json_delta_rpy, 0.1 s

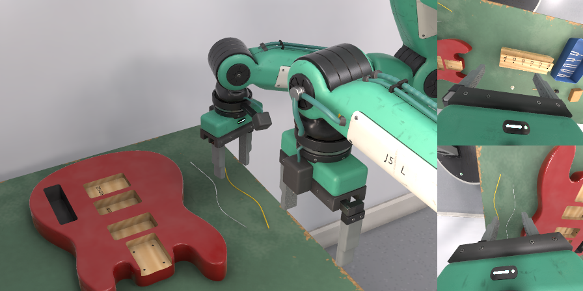R 342 -284 111, 0 0 -100, 97 24 0, 51. L 419 66 265, 0 0 -100, 0 100 0, 110. Base. Camera 811 542 802, -39 -73 -56, -88 47 -1

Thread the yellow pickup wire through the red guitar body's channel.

{"right": {"position": {"x": -9.9, "y": 5.4, "z": -10.2}, "rotation": {"roll": -0.1, "pitch": 0.0, "yaw": -4.0}, "grip": 0.41}}
